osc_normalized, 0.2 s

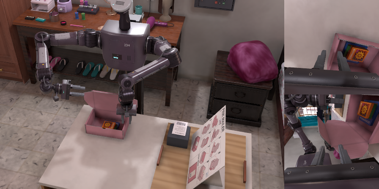R 449 -163 228, -30 93 -21, 10 -19 -98, 36. L 526 118 118, -6 -5 -100, 16 -99 4, 30. Base. Camera 1872 488 1450, -76 -16 -63, -21 98 1

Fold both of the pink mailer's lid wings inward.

[-0.008, -0.137, -0.004, -0.369, 0.382, -0.211, 0.40, -0.059, 0.193, 0.086, -0.125, 0.013, 0.405, 0.46, 0.000, 0.000, 0.000]
